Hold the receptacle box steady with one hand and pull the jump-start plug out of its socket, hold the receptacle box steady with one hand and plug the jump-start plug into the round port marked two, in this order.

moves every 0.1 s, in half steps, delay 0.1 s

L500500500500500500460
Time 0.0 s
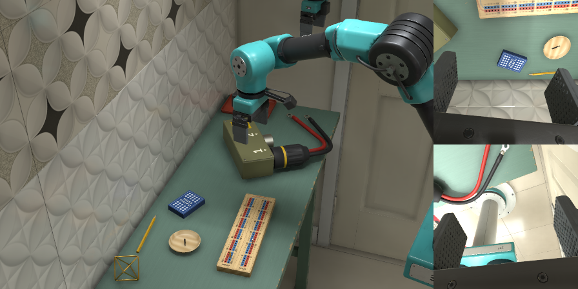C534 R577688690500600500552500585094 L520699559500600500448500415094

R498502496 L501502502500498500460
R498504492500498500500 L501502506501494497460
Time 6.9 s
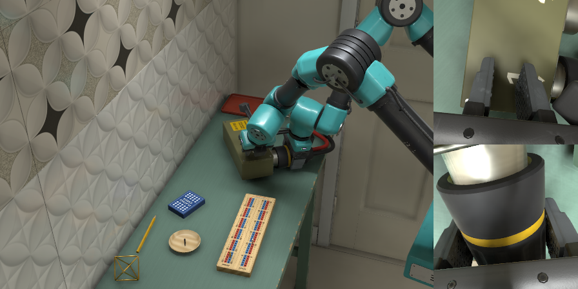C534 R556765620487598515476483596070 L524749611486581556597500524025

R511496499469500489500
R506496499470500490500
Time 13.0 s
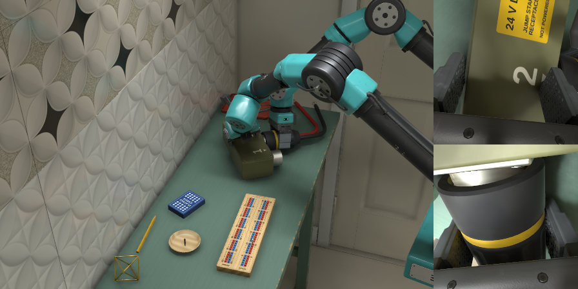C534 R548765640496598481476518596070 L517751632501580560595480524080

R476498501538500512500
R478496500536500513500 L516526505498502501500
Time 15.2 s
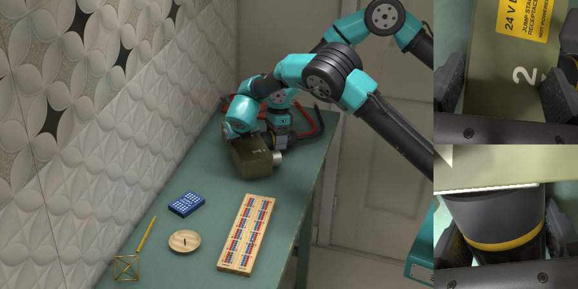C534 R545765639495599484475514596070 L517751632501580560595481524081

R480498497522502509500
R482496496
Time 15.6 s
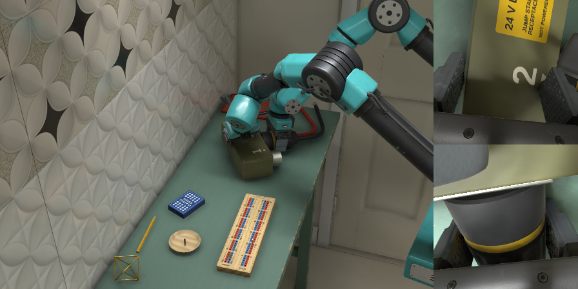C534 R545765640491599496475502597069 L517751632500580560595481524081

R493498499504502500500 L511524503
R503500501504500498511 L503522501
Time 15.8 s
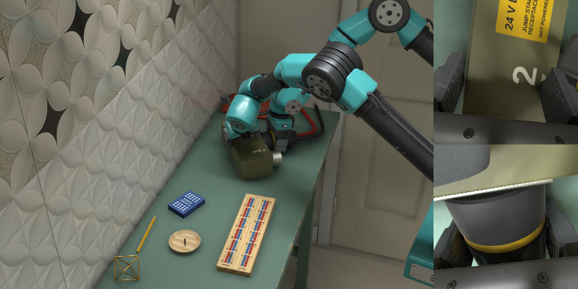C534 R545765640491600496475502597069 L517751632500580560595481524081

R505500502 L502520499
L502520499
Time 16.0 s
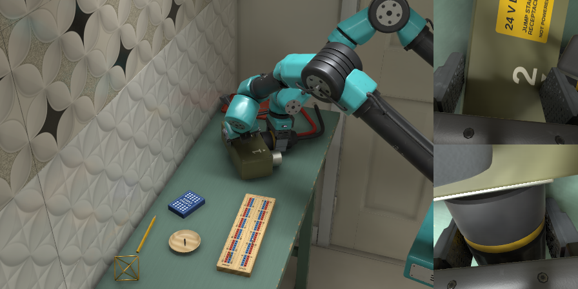C534 R545765640492600497474501597080 L517751632502580560595480524081

hold
R500500500502500499514 L503518501
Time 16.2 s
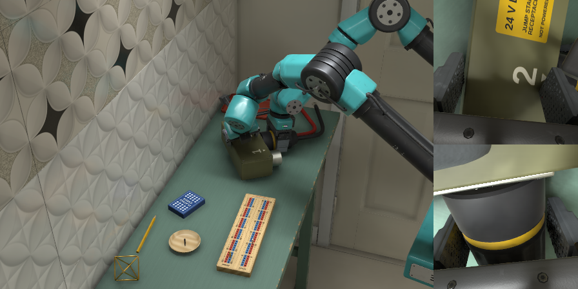C534 R545765640492600497475501597080 L517751632502580560595479524081

R503492501 L502506499
R508482503 L500490500497502504513
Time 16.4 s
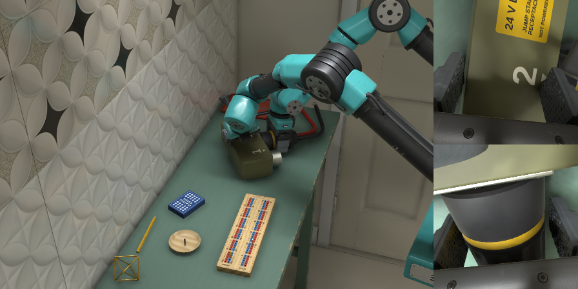C534 R546764640492600498475500597094 L517751632502580560595479524080

R517464507501500497500 L499476498
R524444512 L501462497
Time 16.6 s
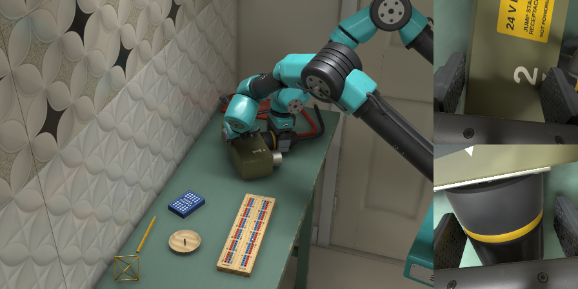C534 R547762640492600498475500597094 L517750632502580559595480524086

R535426520500500496500 L506448490
R546418528501502493500 L511436483
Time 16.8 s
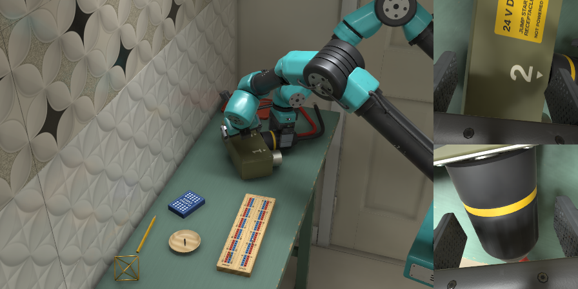C534 R550755642493600498475500597094 L517746631502580559595481524094

R553412533503500492500 L517432471
R555418537 L521440467
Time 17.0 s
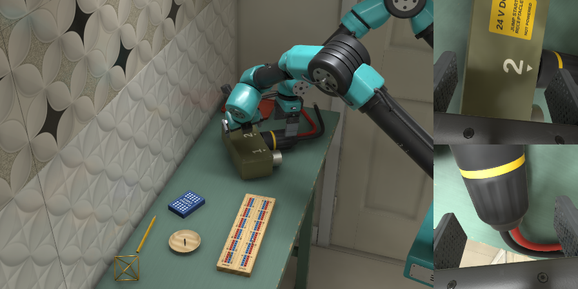C534 R555746645496600499475500597094 L518738629501580559595481524094

R550430535502500495500 L523448466
R540448529 L520458469
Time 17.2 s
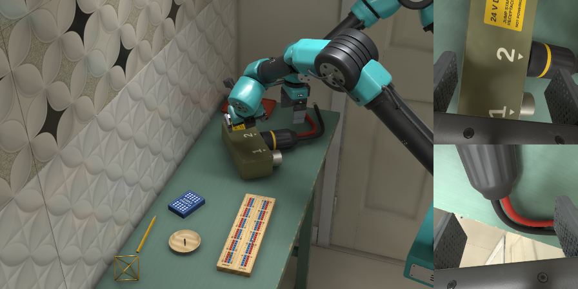C534 R561737649497600499475500597094 L521732625501580559595481524094

R528464519500500496500 L515470477
R518478513 L509482486
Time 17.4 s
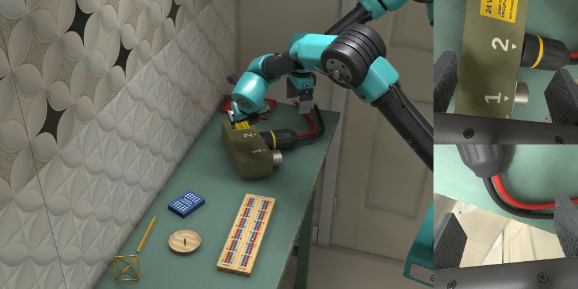C534 R565732652499600500475500597094 L523727622501580559595481524094

L504496494
R501498502
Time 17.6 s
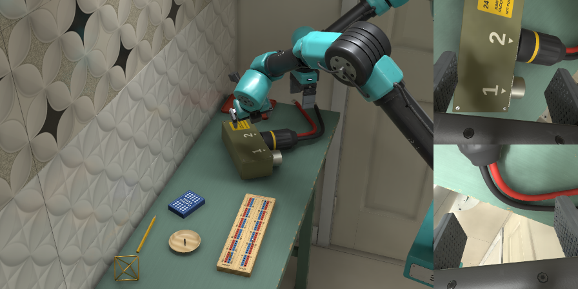C534 R567730653500600500475500597094 L524726621501580559595481524094

hold
hold
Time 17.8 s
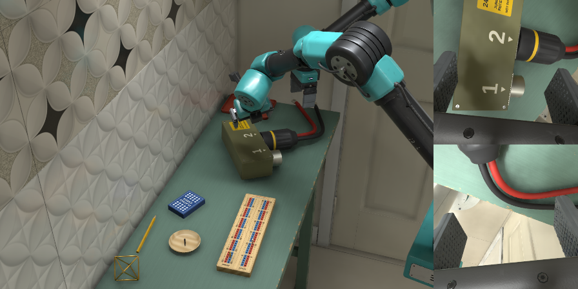C534 R566730653500600500475500597094 L524726621501580559595481524094

hold
hold
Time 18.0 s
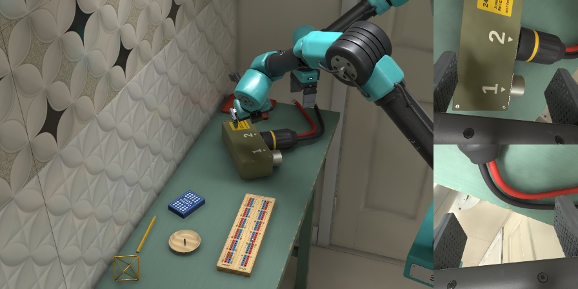C534 R566730653500600500475500597094 L524726621501580559595481524094

hold
hold
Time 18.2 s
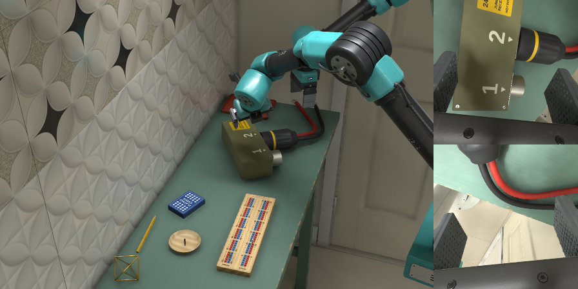C534 R566730653500600500475500597094 L524726621501580559595481524094

hold
hold
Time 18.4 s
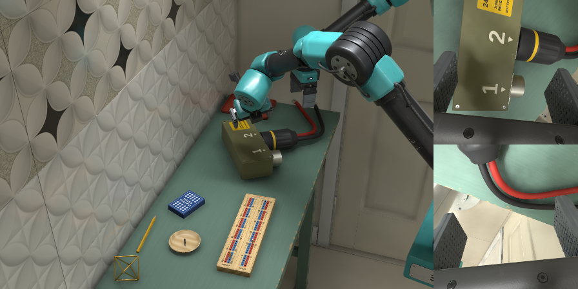C534 R566730653500600500475500597094 L524726621501580559595481524094

hold
hold
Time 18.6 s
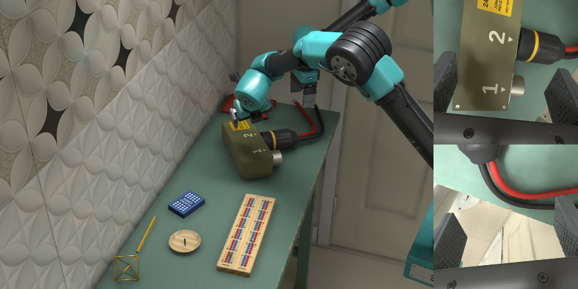C534 R566730653500600500475500597094 L524726621501580559595481524094

done
